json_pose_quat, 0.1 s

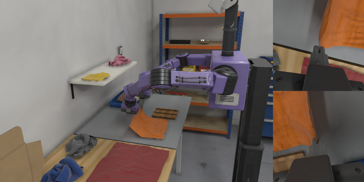R 572 -129 103, 13 14 -98, 99 -3 13, 2. L 576 113 108, 13 -14 -98, -99 -1 -13, 2. Base. Camera 148 1323 732, 28 -90 -32, -96 -29 -3
{"right": {"position": [0.572, -0.129, 0.103], "rotation": [0.002, -0.709, -0.698, -0.096], "gripper": 0.002}, "left": {"position": [0.576, 0.113, 0.108], "rotation": [0.005, 0.705, -0.703, 0.097], "gripper": 0.002}, "base": [0.000, 0.000, 0.000]}

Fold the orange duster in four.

{"right": {"position": [0.596, -0.128, 0.090], "rotation": [0.001, -0.709, -0.698, -0.099], "gripper": 0.000}, "left": {"position": [0.601, 0.112, 0.095], "rotation": [0.003, 0.705, -0.702, 0.100]}}
